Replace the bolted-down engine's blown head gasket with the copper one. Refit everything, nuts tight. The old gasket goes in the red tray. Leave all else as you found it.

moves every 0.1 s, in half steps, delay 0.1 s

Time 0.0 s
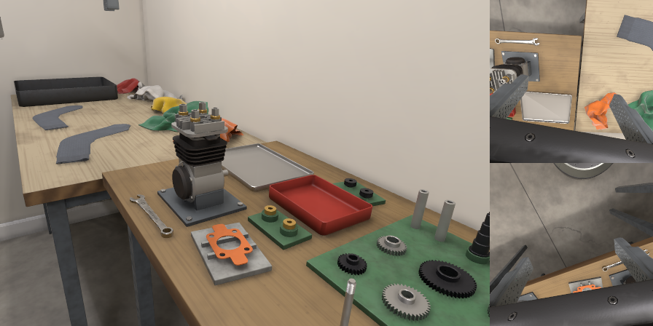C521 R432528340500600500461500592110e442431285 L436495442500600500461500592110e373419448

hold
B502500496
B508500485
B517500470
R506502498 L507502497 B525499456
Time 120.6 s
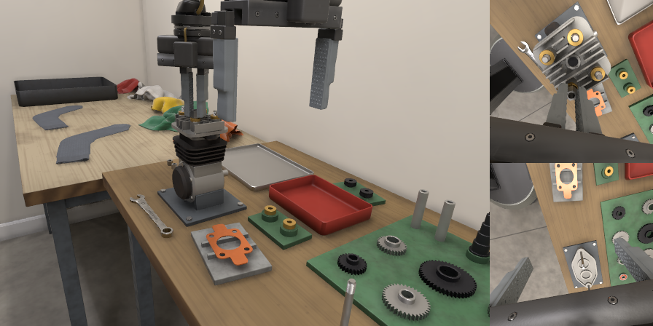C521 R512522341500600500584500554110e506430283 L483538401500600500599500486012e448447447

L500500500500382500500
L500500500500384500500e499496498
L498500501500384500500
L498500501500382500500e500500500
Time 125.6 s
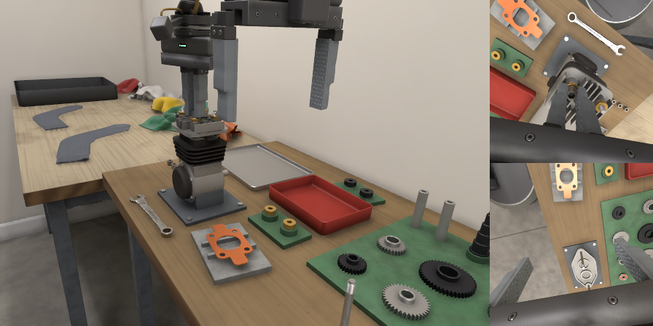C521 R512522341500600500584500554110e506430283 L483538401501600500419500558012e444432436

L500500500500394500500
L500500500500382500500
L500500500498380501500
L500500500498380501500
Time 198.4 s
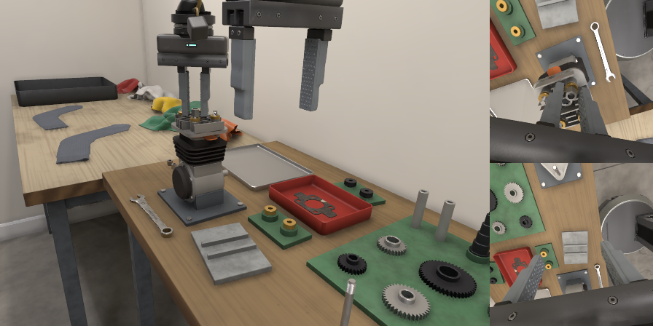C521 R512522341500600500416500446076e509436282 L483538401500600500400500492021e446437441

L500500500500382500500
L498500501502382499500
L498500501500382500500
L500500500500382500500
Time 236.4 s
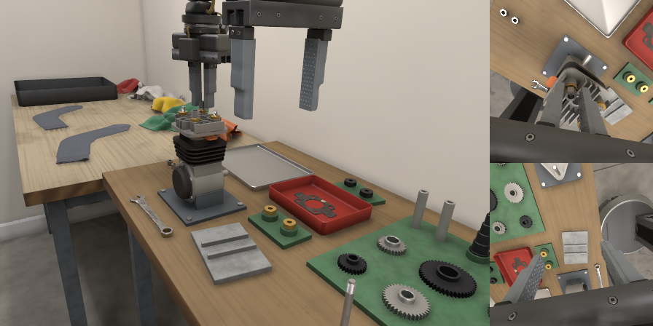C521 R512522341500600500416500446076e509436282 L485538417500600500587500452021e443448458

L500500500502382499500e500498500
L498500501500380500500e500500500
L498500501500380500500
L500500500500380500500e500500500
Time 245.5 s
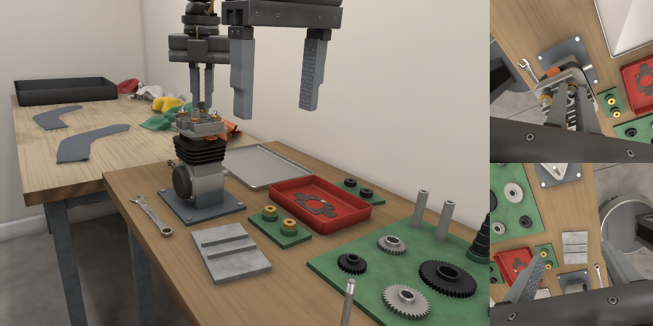C521 R512522341500600500416500446076e509436282 L484538417500600500598500479012e442441454

L501500502500620500500e495474478
L501500502500618500500
L503500501499618498500
L503500501499620498500
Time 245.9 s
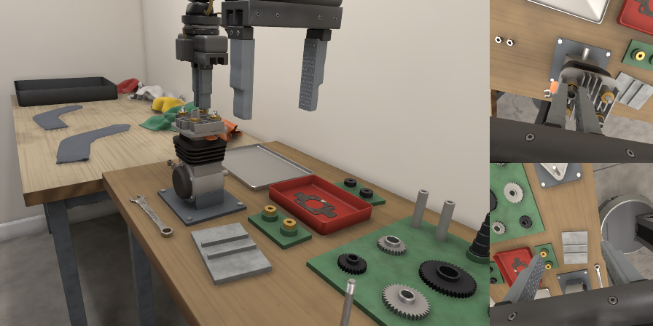C521 R512522341500600500416500446076e509436282 L484538417499600500547500412012e441436450

L503500501499618498500
L503500501499618498500e499488487
L502500499500618500500e500500500
L502500499500620500500
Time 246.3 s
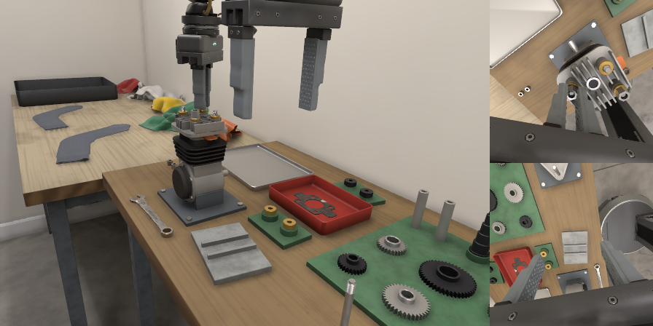C521 R512522341500600500416500446076e509436282 L484538417499600500463500407012e441432447

L502500499499620498500e499500503
L502500499499618498500e499500503
L502500499500620500500e500502504
L502500499500618500500e501502502
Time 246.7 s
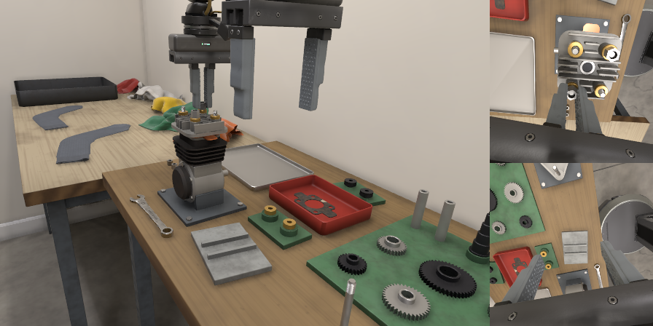C521 R512522341500600500416500446076e509436282 L484538417500600500405500469012e441432447

L500500500500618500500e501500502
L500500500500620500500
L500500500500612500500
L500500500500572500500
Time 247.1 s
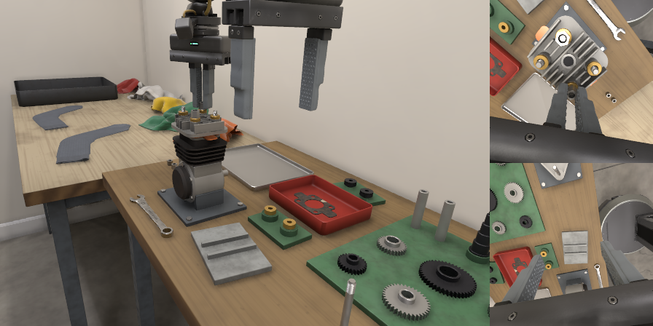C521 R512522341500600500416500446076e509436282 L484538417500600500415500553012e441431446

hold
L500500500500504500500
hold
L500500500500500500510
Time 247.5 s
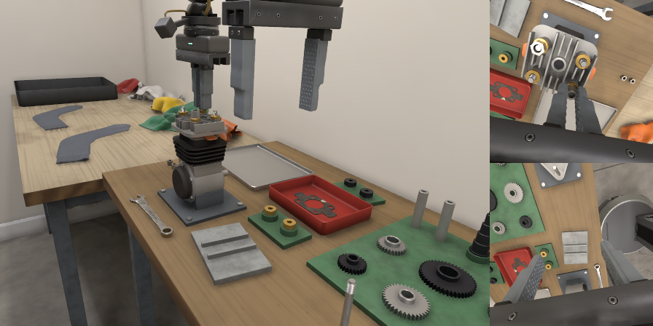C521 R512522341500600500416500446076e509436282 L484538417500600500436500577012e440430445

L500500500500500500509
hold
hold
L500500500500492500500
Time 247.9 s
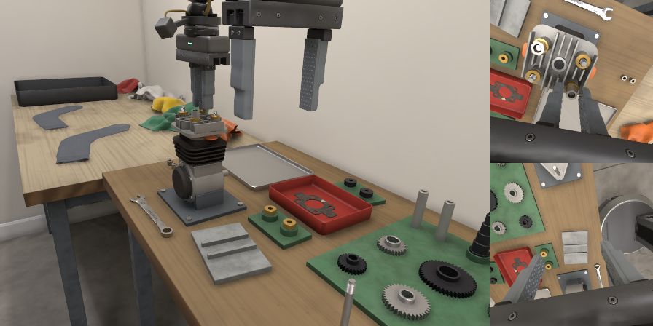C521 R512522341500600500416500446076e509436282 L484538417500600500436500577021e440430444

L500500500500454500500
L500498500500410500500
L498500501500390500500
L498500501500388500500
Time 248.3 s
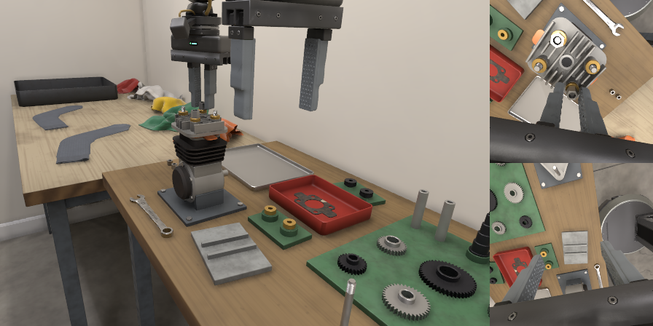C521 R512522341500600500416500446076e509436282 L484538417500600500409500542021e441432446

L500500500500386500500
L500498500500386500500e503518516
L500500500500388500500
L500500500500386500500
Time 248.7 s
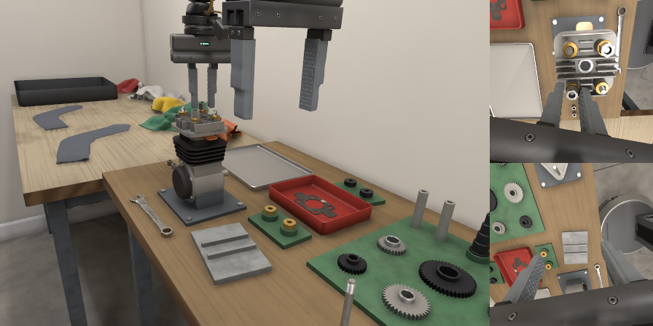C521 R512522341500600500416500446076e509436282 L484538417500600500407500462021e442437451

L500500500500384500500
L500500500500386500500
L497500499500386500500e503520512
L499500498500386500500
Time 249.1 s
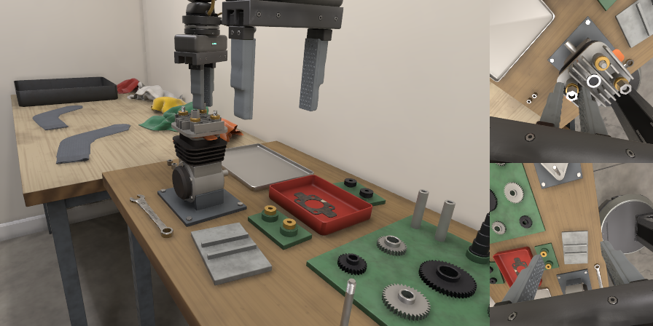C521 R512522341500600500416500446076e509436282 L484538417500600500466499406021e442442455

L500500500500384500500
L500500500500386500500
L500500500500386500500
L500500500500388500500e501500497
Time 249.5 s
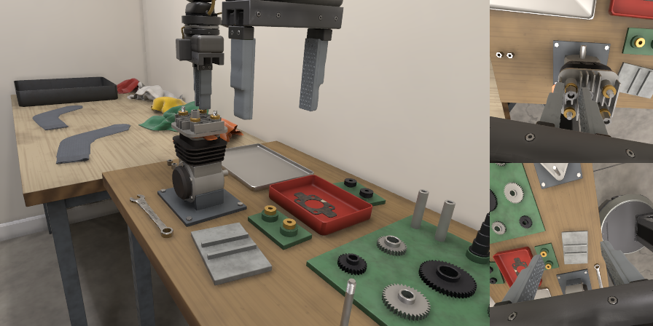C521 R512522341500600500416500446076e509436282 L484538417500600499548499412021e443447458

L500500500500386500500
L499498498501386502500e500494496
L497500499501386502500e501498497
L500500500500394500500
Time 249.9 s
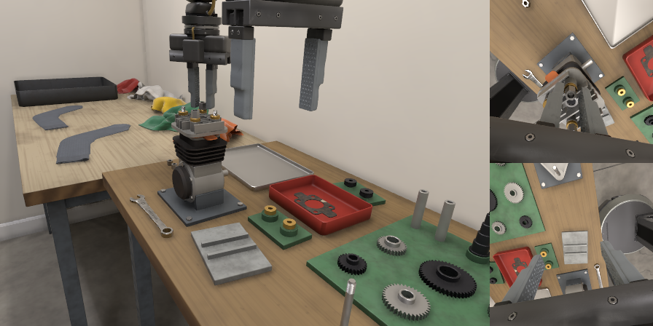C521 R512522341500600500416500446076e509436282 L484538417500600500597500476021e443448458

L498502501500430500500
hold
hold
hold
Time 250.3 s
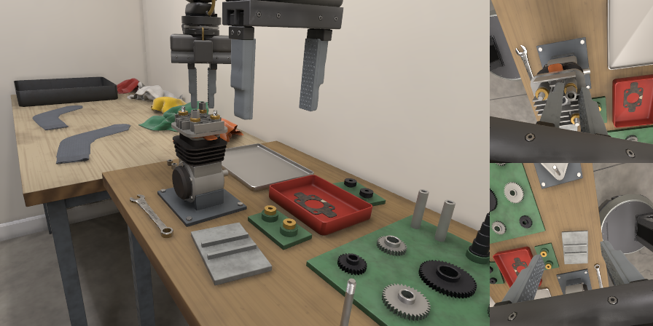C521 R512522341500600500416500446076e509436282 L484538417500600500599500517021e443449458

L500500500500500500479
hold
hold
hold
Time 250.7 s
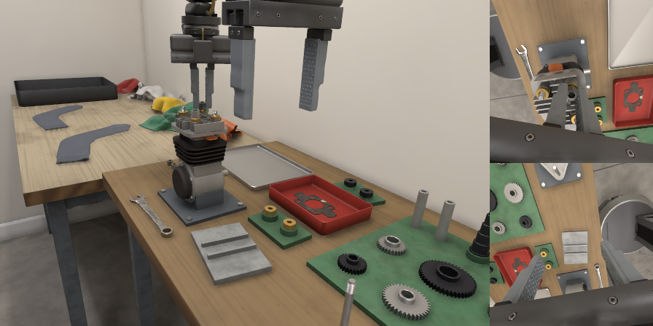C521 R512522341500600500416500446076e509436282 L484538417500600500599500517012e444449458

L500500500500508500500
L500500500500548500500e498486494
L500500500500590500500
L500500500500610500500
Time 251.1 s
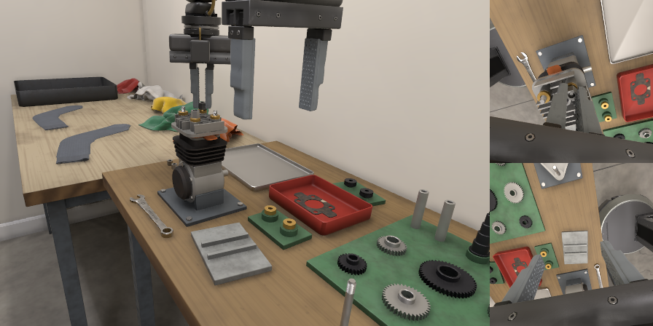C521 R512522341500600500416500446076e509436282 L484538417500600500600500494012e443448458

L500500500500614500500e496474486
L500500500500618500500
L501500502500616500500
L501500502500616500500
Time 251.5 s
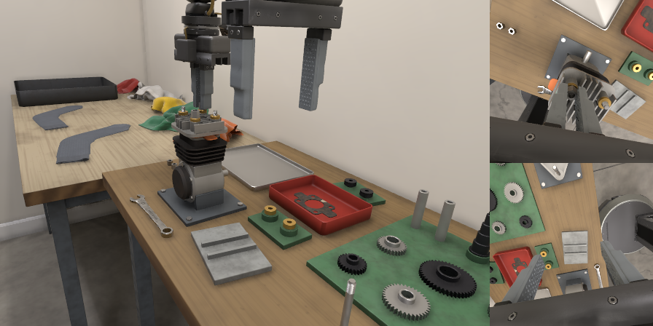C521 R512522341500600500416500446076e509436282 L484538417500600500562500422012e443443455

L501500502500616500500e495474483
L500500500500614500500
L502500499499616498500
L502500499499616498500
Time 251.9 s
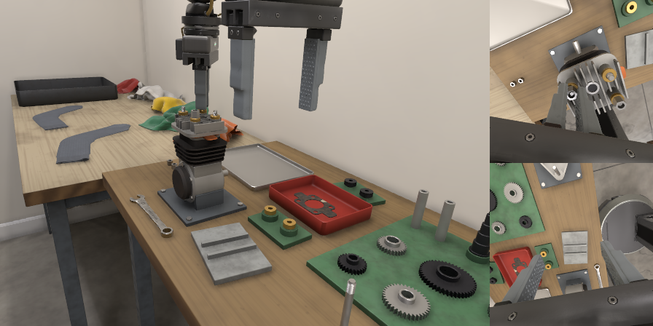C521 R512522341500600500416500446076e509436282 L484538417499600500482500402012e442438452

L502500499500614500500e495474478
L502500499500616500500
L500500500500616500500e496484486
L500500500500616500500e500494494
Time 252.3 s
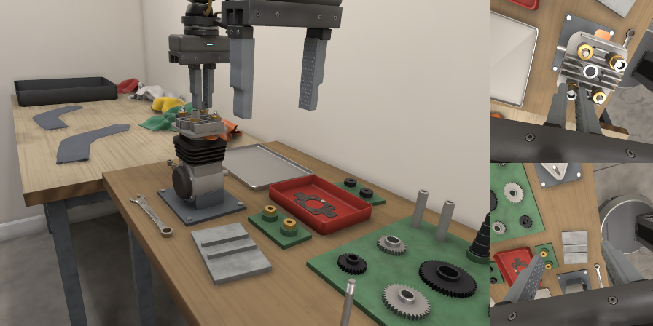C521 R512522341500600500416500446076e509436282 L484538417500600500414500449012e441433448

L500500500500614500500e499498498
L500500500500616500500e501498497
L500500500500610500500
L500500500500568500500
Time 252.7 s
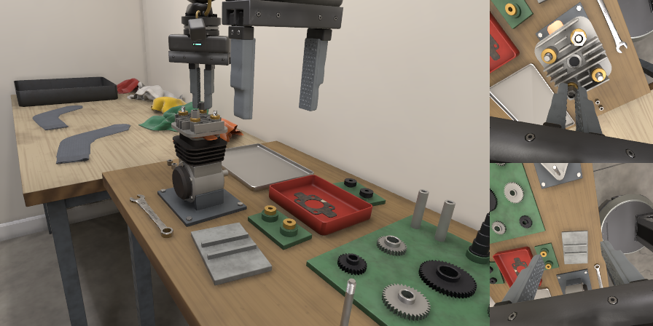C521 R512522341500600500416500446076e509436282 L484538417500600500404500529012e441432447

L500500500500528500500
hold
hold
L500500500500500500513
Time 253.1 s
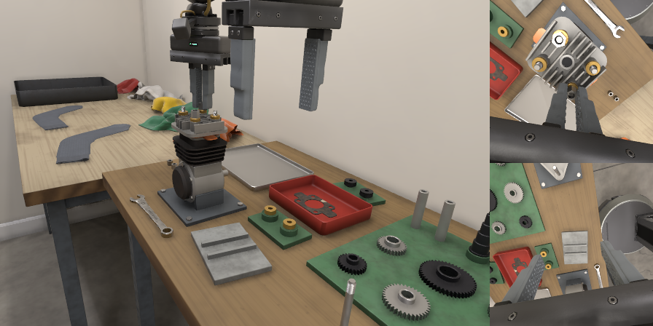C521 R512522341500600500416500446076e509436282 L484538417500600500412500548013e441431446

hold
hold
L500500500500502500500
L500496500500498500500
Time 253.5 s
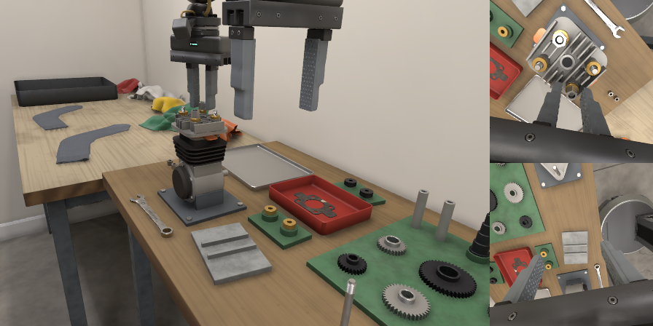C521 R512522341500600500416500446076e509436282 L484538417500600500412500548026e441431446

L499478503500478500500
L495460509500454500500
L484464524500424500500
L475478539500398500500
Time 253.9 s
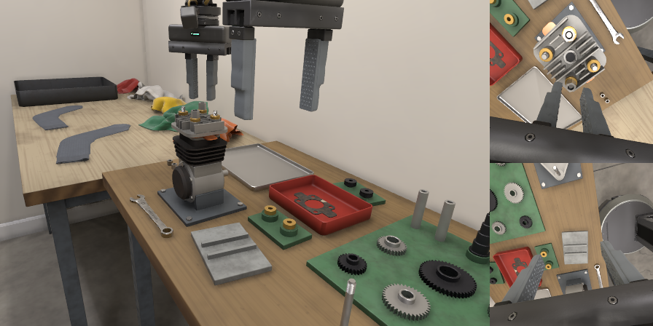C521 R513522341500600500416500446076e509436282 L484533418500600500404500527026e439429447

L470490547500388500500
L469496550500386500500e474506557
L469498550500386500500e472508553
L470498547500386500500e471510554
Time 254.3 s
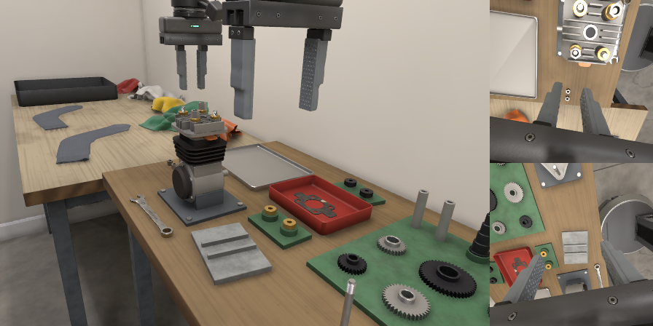C521 R512522341500600500416500446076e509436282 L477531428500600500415500448026e434430459

L469498546500386500500e471512554
L468498548500386500500e470512552
L469502550500386500500e470516552
L469508550500384500500e471520549
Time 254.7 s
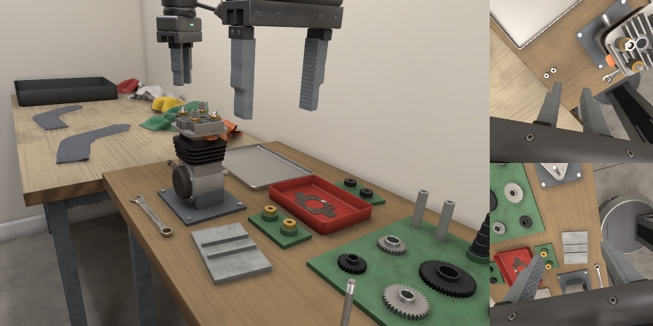C521 R512522341500600500416500446076e509436282 L471530438500600500481500402026e427432470

L472518547500384500500e474526546
L474526541500384500500e477530542
L477536533501386502500e485536537
L481544527501386502500e494542531
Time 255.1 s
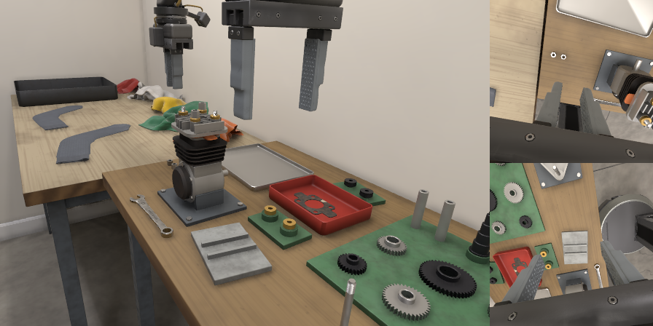C521 R512522341500600500416500446076e509436282 L465535448500600500561500421026e421437481

L488552518500386500500e500548526
L494554511500386500500e506550519
L496556506500386500500e510550513
L499558503500388500500
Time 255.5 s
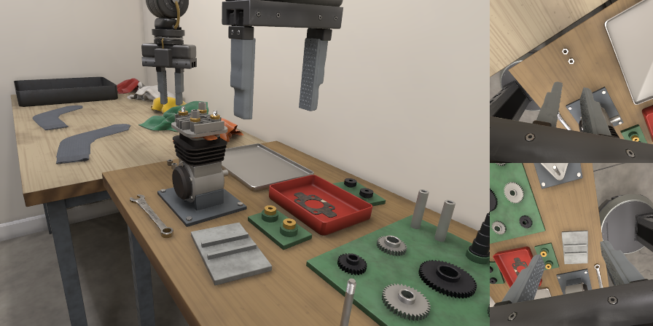C521 R512522341500600500416500446076e509436282 L463546451500600500600500492026e421447486

L500560500500406500500
L500568500500428500500
L500586500500460500500
L499600498e520570496
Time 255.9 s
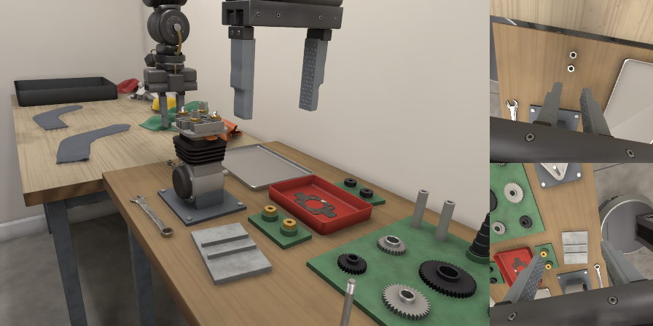C521 R512522341500600500416500446076e509436282 L463560452500600500585500552026e423459488

L500590500
L500568500
L499538498
hold
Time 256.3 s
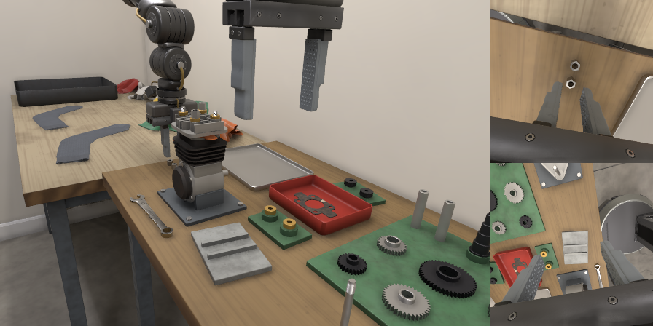C521 R513522341500600500416500446076e509436282 L462577451499600499584501554026e427473487

L500500500
hold
L500502500
L500514500502498499500
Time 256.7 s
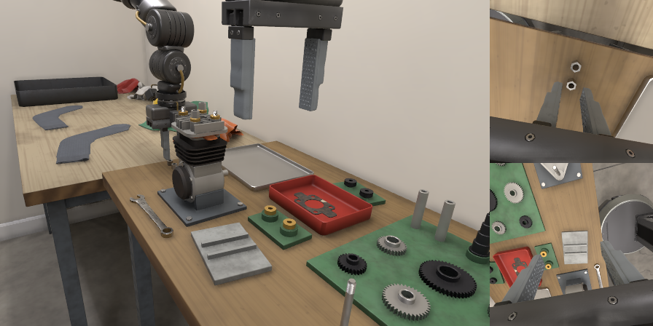C521 R512522341500600500416500446076e509436282 L462578451500600500584500554026e427474487

L500530500502496499500
L497534499500496500500
L500526500
L500514500
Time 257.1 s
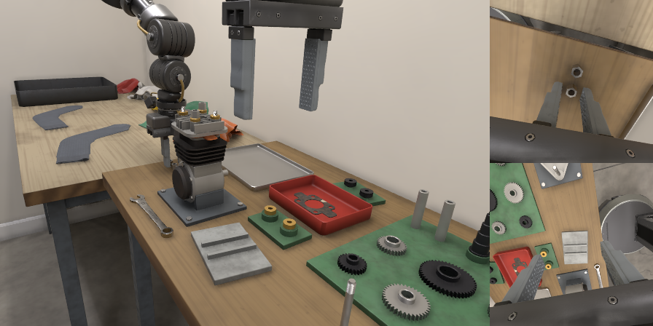C521 R512522341500600500416500446076e509436282 L462583451500600500583500556026e427478487

hold
hold
hold
L500500500500500500474
hold
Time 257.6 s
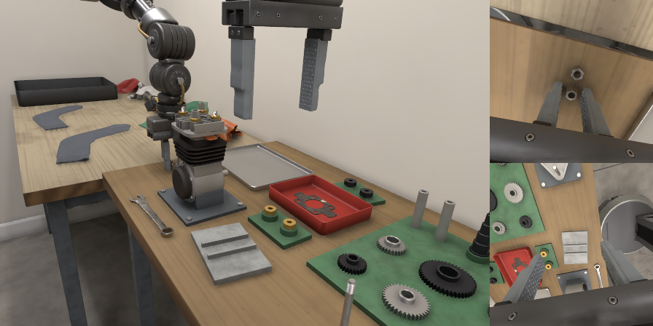C521 R512522341500600500416500446076e509436282 L462585451500600500583500556026e428480487

hold
hold
hold
hold
L500488500
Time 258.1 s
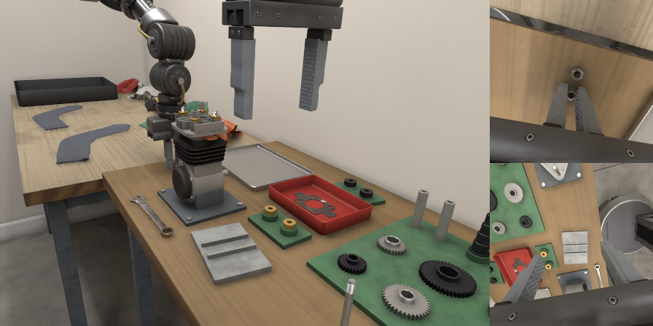C521 R512522341500600500416500446076e509436282 L462585451500600500583500556012e428480486

L500466500
L500440500e496450502
L499416498
L500396500
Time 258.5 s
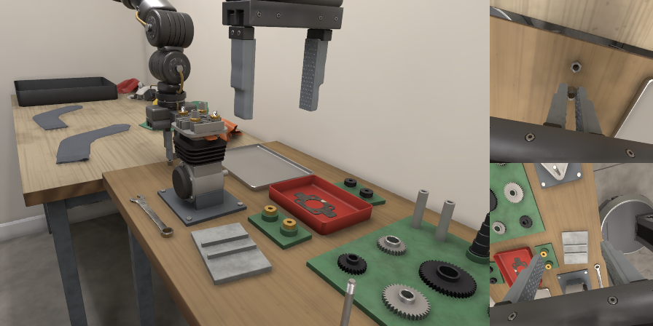C521 R512522341500600500416500446076e509436282 L463576451500600500583500556012e427474487

L498392501
L498390501500490500500
L500392500500476500500e479424496
L504394494501462502500e485426489
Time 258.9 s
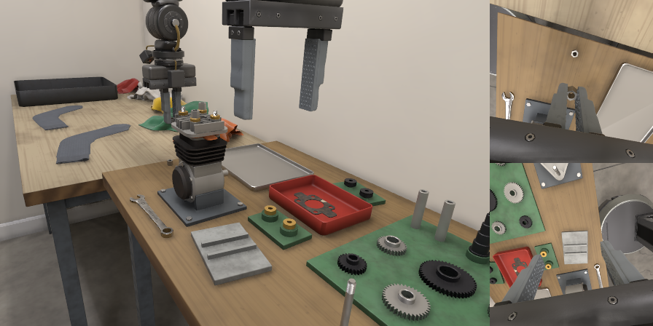C521 R512522341500600500416500446076e509436282 L462553451501600500580499560012e423458488

L511396480501456502500e493432479
L526414459500454500500e511432459
L540438435500454500500e534442438
L552464417498454501500e554468427
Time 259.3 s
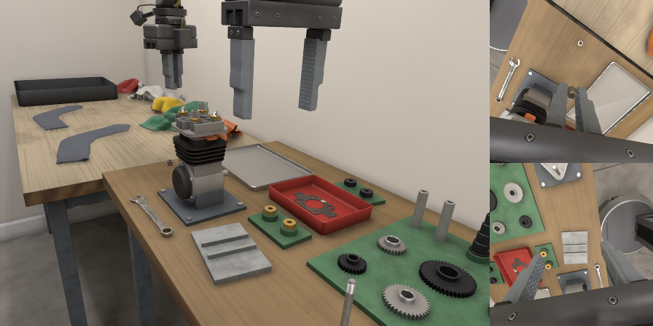C521 R512522341500600500416500446076e509436282 L466533445501600501557499582012e421443484

L558488411498454501500e562496426
L560500410500454500500
L558504411500454500500
L557504409499454498500
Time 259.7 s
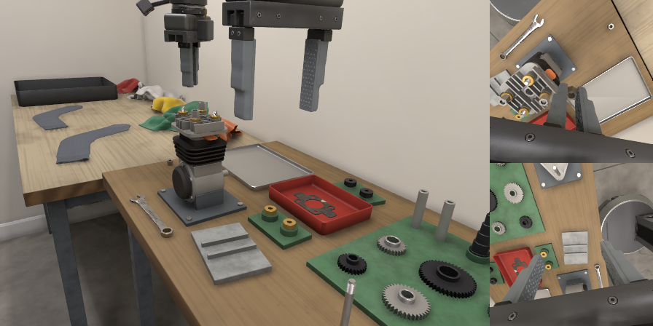C521 R513522341500600500416500446076e509436282 L478530426499600501526500597012e434440468

L556504407499454498500
L547512421500462500500
L534522442500474500500e532520441
L520522470499486498500
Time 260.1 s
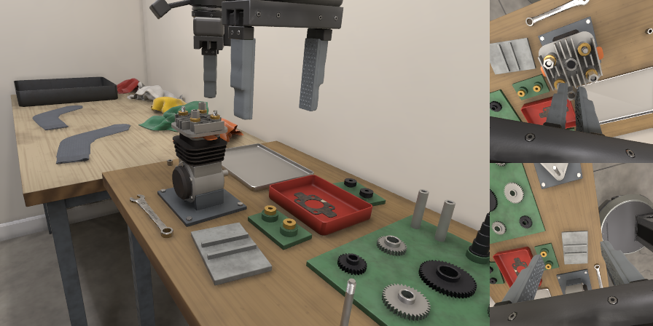C521 R512522341500600500416500446076e509436282 L490532409499600500496500600012e446445450

L509512490499494498500
hold
hold
hold
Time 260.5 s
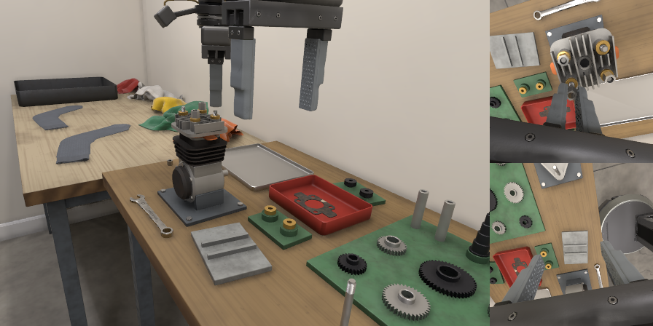C521 R512522341500600500416500446076e509436282 L491534406500600500491500600012e448447446

L498512501
L498522501502508499500
L498518501499548498500
L498506501499592498500
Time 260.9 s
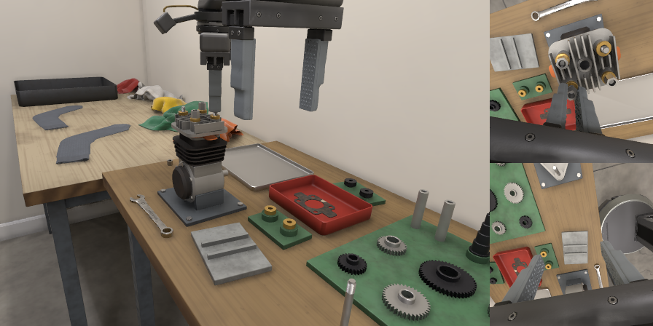C521 R512522341500600500416500446076e509436282 L491537406500600501498499600012e449448446

L498502501500614500500e494472485
L498502501503618501500
L498502501502618499500
L498502501500620500500
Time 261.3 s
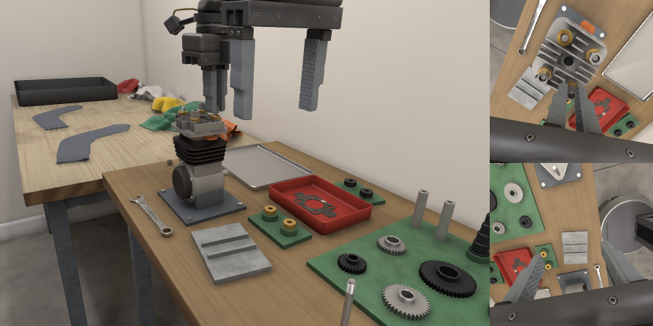C521 R512522341500600500416500446076e509436282 L491537406500600500571500570012e447444444

L497502499500620500500e495472478
L497502499502620499500
L497502499502618499500
L497502499500618500500
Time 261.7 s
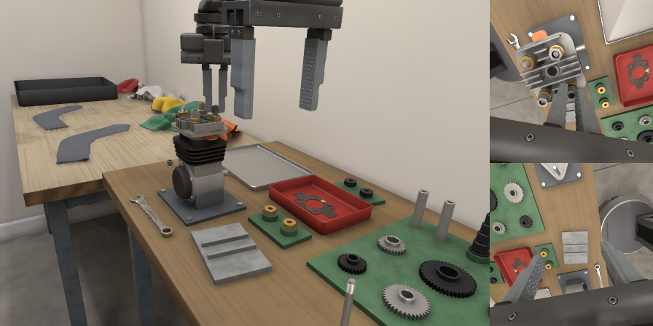C521 R512522341500600500416500446076e509436282 L491537406501600500600499491012e446438440

L497502499500620500500e497490488
L497502499500620500500e500500496
L497502499500618500500e503506503
L497502499500618500500
